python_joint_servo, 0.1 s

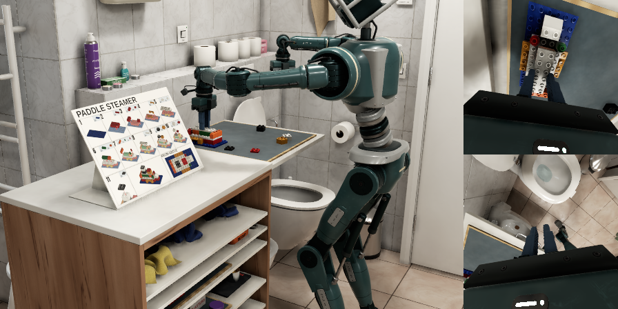R joints 95 45 -92 76 -87 93 -111, 548 -297 1033, -1 -1 -100, -62 -79 1, 12. L joints 83 38 -86 70 -95 88 -144, 572 262 953, 0 0 -100, 7 -100 0, 25. Torso joints 429. Base. Camera -767 1927 1506, 56 -77 -30, -81 -59 0
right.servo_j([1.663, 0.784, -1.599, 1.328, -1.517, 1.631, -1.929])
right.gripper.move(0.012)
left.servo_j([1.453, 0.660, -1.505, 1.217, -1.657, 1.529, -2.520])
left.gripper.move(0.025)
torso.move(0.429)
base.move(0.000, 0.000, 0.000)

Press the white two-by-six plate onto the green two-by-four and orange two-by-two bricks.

right.servo_j([1.662, 0.783, -1.599, 1.326, -1.518, 1.630, -1.930])
left.servo_j([1.451, 0.655, -1.505, 1.209, -1.658, 1.527, -2.522])
left.gripper.move(0.040)
